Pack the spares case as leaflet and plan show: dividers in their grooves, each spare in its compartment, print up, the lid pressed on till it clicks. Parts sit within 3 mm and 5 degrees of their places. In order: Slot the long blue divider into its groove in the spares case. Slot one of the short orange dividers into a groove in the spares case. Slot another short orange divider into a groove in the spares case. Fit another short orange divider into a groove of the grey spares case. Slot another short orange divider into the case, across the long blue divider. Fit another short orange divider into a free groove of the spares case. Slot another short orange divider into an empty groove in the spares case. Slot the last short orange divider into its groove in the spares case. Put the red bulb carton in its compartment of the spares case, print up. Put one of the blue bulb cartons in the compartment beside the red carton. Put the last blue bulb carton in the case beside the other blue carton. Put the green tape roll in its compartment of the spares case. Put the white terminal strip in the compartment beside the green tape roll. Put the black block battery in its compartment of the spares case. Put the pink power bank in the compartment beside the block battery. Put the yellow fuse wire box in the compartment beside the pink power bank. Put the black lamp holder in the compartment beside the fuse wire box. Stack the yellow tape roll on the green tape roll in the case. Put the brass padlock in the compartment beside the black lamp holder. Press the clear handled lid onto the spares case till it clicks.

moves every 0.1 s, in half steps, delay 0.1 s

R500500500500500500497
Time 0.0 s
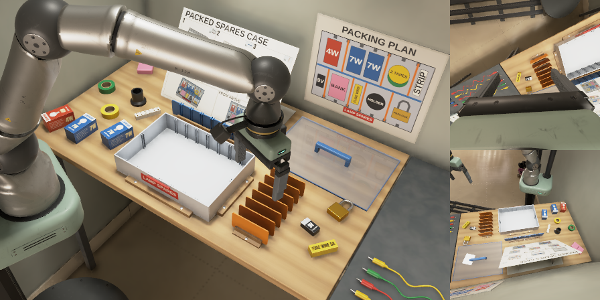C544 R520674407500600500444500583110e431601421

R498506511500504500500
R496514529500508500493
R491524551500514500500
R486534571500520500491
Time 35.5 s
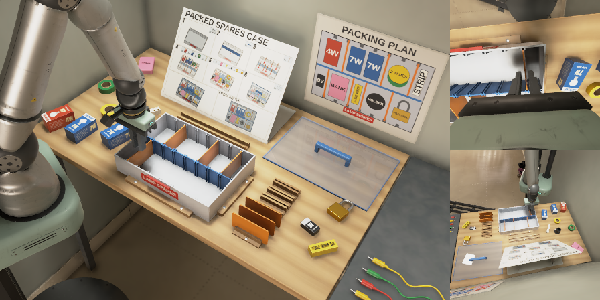C544 R445734492500600500416501554014e424597451

R576462456501460501500
R592484446501452501500
R601500443500448500500
R601504443499446499500
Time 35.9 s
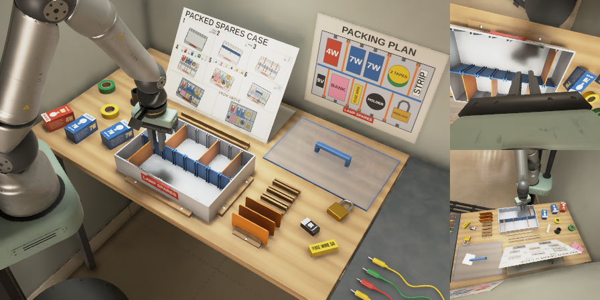C544 R461729483500600501404500527014e426597441

R599502442499446499503
R601502440500446500500e551534438
R601502443500448500500e551538435
R601502443499448499500
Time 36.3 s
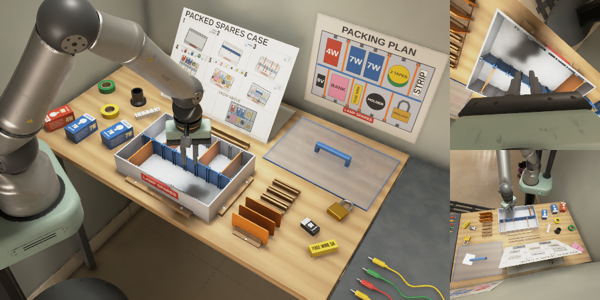C544 R483729469499600500401499486017e437603429

R601502443500446497500
R599502442501446499500
R599502442500448500500
R601502443499448499500
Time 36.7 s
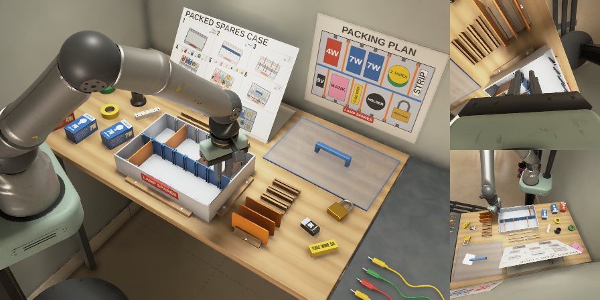C544 R506729456499600500415500448017e447613416

R594504448500450497500
R584506452501456499500
R564512463500466500500
R537520480499480499500
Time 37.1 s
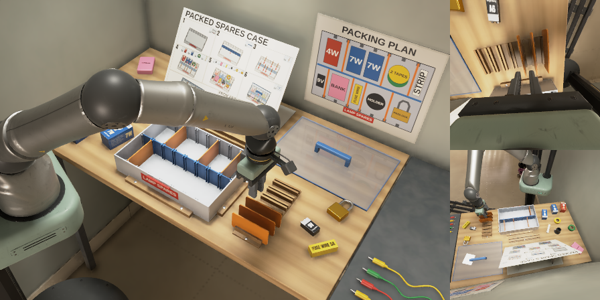C544 R525731445499600500438500422017e456626407

R518518492500490497500
hold
R501500499
hold
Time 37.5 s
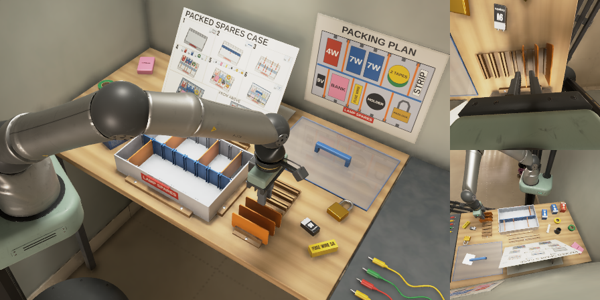C544 R529733443500600500444500417017e459631405

hold
R500522500e507514495
R500542500e515526495
R500548500
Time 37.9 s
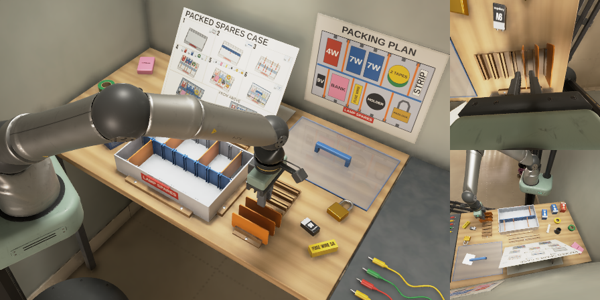C544 R529737443500600500444500417017e459632405

R499540501500500500495
R499526501
R500510500500500500488
hold
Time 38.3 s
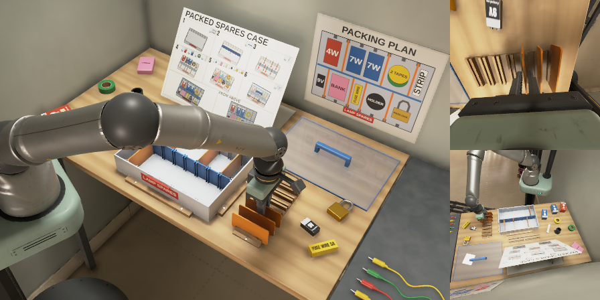C544 R529744443500600500444500417002e462636405

R500496500
R500480500
R500458500
R500430500
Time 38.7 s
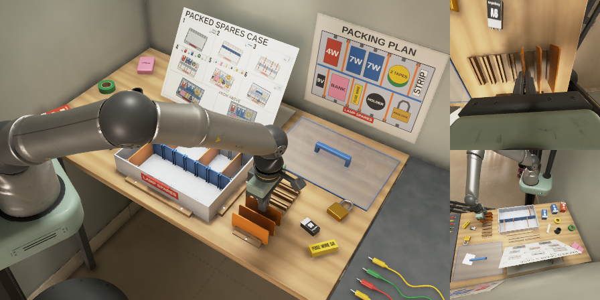C544 R529741443500600500444500417002e462636405

R494414503500504500500
R460428523500526500500
R421458545499550501500
R401484555499564501500e451432536
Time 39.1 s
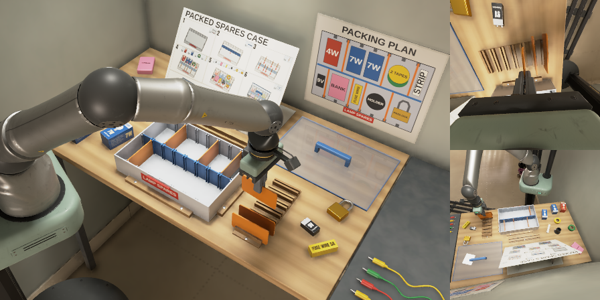C544 R523725447501600500433501426002e455625407

R395496556501568501500
R394502557501568501500
R394502560500570503500
R395502558499570501500
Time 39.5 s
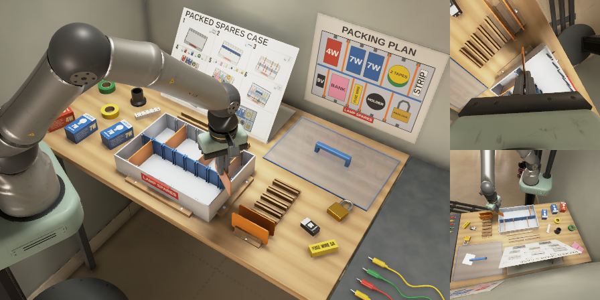C544 R500724460501600500405501469002e443610417

R394502557500570500500
R392502559501570501500
R396502557500568503500
R405504551499562501500
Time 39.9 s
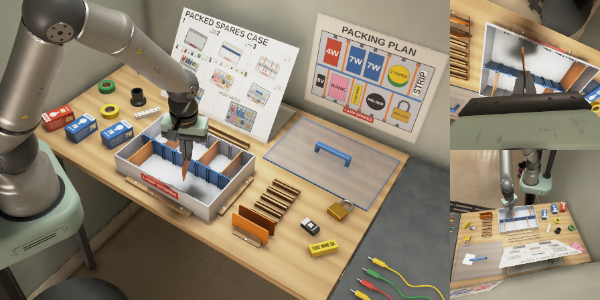C544 R473725474500600500404500528002e429598434

R417506546500554500500
R443514532501538501500
R468520517501522501500
R488514508
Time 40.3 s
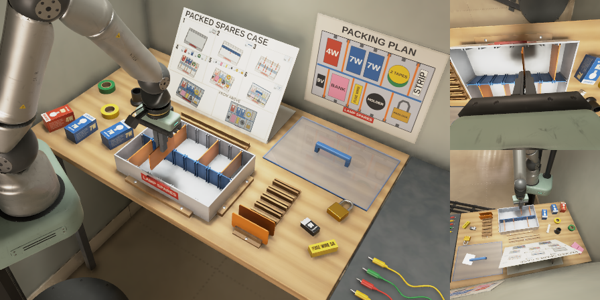C544 R461727481500600500416500554002e423596441

hold
hold
hold
R500508500
R500516500
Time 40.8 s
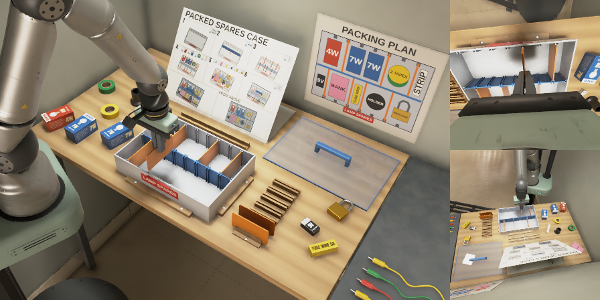C544 R460728482500600500417500556002e424596442

R500524500
R500530500
R500544500
R500554500
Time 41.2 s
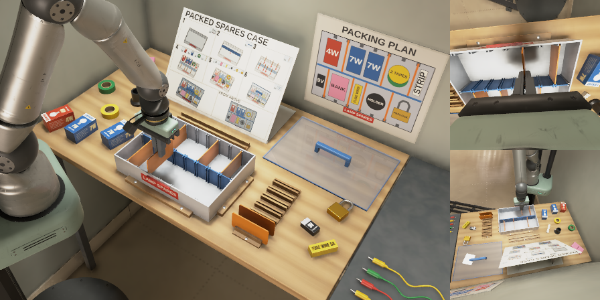C544 R460734482500600500417500556002e429599443

R500550500e541526521
R500536500
R500518500
hold
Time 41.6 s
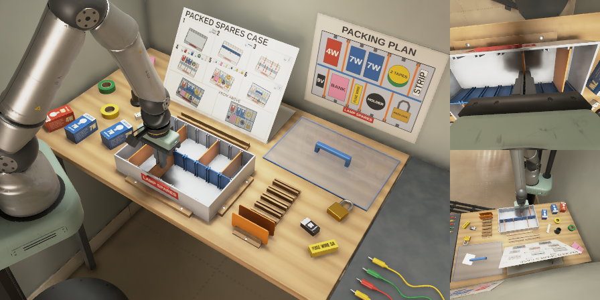C544 R460744482500600500417500556002e437604448

R500502500
hold
R500502500500500500512
hold
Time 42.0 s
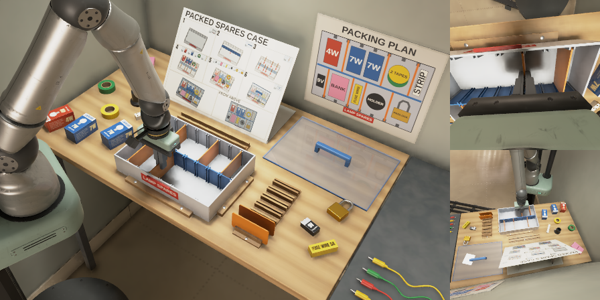C544 R460744482500600500417500556003e438604449

hold
hold
R500496500
R500486500
R500474500
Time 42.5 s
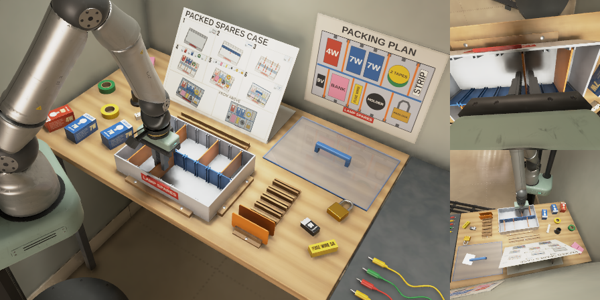C544 R460744482500600500417500556014e437604449

R500456500
R507442495500496500500
R533444476500476500500
R566454455500454500500
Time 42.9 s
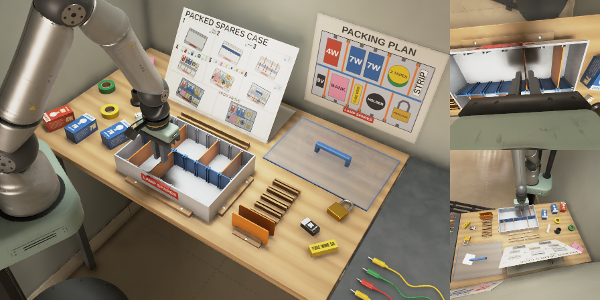C544 R461734481500600500415500553014e429599440

R588474440499440501500
R599494433500432500503
R603504432500430500500
R602502430500430500500e550542424
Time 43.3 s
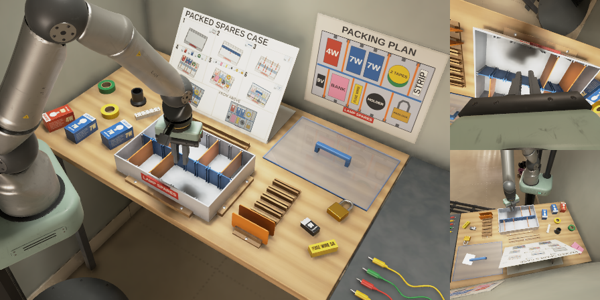C544 R478729469500600500401500515017e434601430

R600502429500430500500
R602504428500428500500
R602504430500428497500
R599502433500430497500
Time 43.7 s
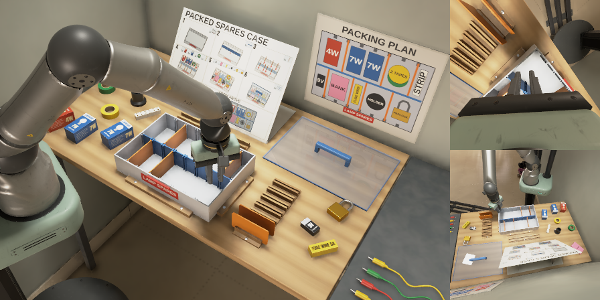C544 R500729453499600500407499462017e444612413

R591504437500436500500
R580510446500444500500
R555516464500462497500
R530520482500480497500
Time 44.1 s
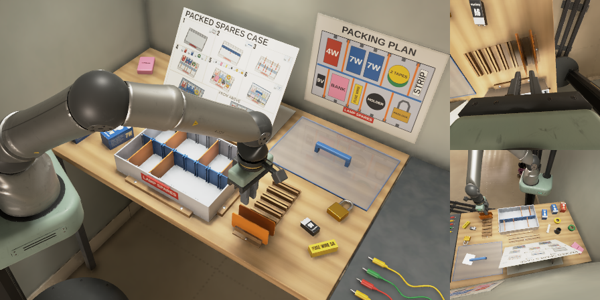C544 R520731439499600500436499423017e453625402

R511514494499490499500
hold
hold
R500500500
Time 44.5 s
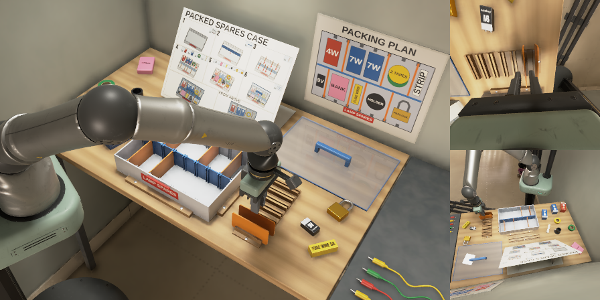C544 R524733437500600500444500417017e455629400

R500504500
R500522500e507516493
R500540500
R500546500
